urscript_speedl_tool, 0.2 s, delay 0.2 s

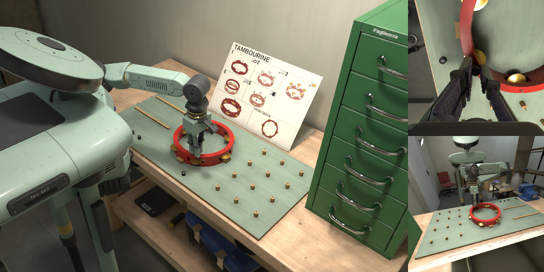R -12 845 1006, 1 100 1, 70 -1 72, 12. Base. Camera 929, 1 62 79, 100 -1 0

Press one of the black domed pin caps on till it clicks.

speedl(in_tool([0.001, 0.002, 0.006, 0.00, 0.00, 0.00]), a=5)
rq_move(255)
set_base([0.000, 0.000, 0.00])
